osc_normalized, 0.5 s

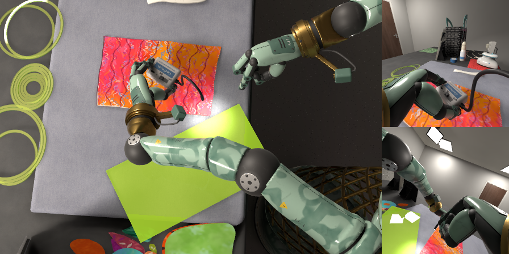R 430 123 1060, -3 59 -81, 59 66 46, 0, tips 18 37 68, 14 41 105, 5 37 62. L 568 203 945, 5 -72 -70, -100 -2 -5, 56, tips 14 -9 104, 17 -80 107, 4 -76 105. Camera 332 351 1803, 14 -14 -98, -66 -75 2

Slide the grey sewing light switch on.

[-0.052, -0.019, 0.034, 0.003, 0.001, 0.002, 1.00, 0.000, 0.000, 0.000, 0.000, 0.000, 0.000, 0.000, 0.000, 0.000, 0.107, 0.029, -0.201, 0.006, 0.013, 0.301, -0.03, 0.000, 0.000, 0.000, 0.000, 0.000, 0.000, 0.000, 0.000, 0.000]
